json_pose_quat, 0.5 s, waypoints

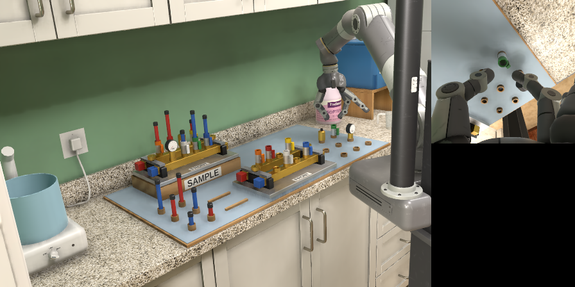R 730 -110 994, -3 -5 -100, -34 -94 6, 31, tips 0 -28 175, 30 124 157, 0 26 178, -30 124 157. Camera -887 789 1502, 92 -23 -31, -27 -96 -9
{"arm": {"position": [0.730, -0.110, 0.994], "rotation": [0.028, 0.984, -0.175, -0.010], "gripper": 0.031, "thumb": [0.000, -0.028, 0.175], "index": [0.030, 0.124, 0.157], "middle": [0.000, 0.026, 0.178], "ring": [-0.030, 0.124, 0.157]}}

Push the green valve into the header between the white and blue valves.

{"arm": {"position": [0.737, -0.115, 0.973], "rotation": [0.027, 0.984, -0.175, -0.004], "gripper": 0.032, "thumb": [0.000, -0.029, 0.176], "middle": [0.000, 0.027, 0.177]}}
